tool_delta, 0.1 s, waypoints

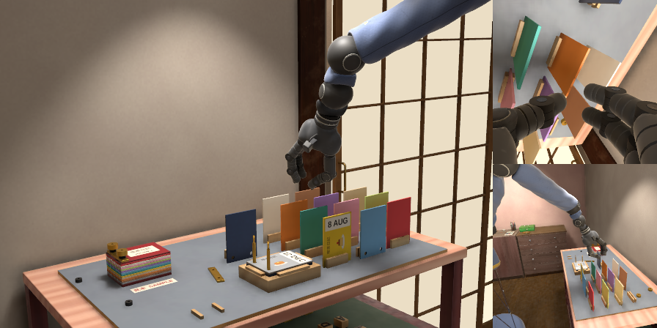R 149 344 1519, -22 87 44, -77 -44 47, 18, tips 0 -21 177, 15 20 178, -15 20 178. Base. Camera 552, 0 20 98, 100 2 0

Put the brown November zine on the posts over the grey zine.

R479514514513491505500t500500500i500500500m500500500 B500500500
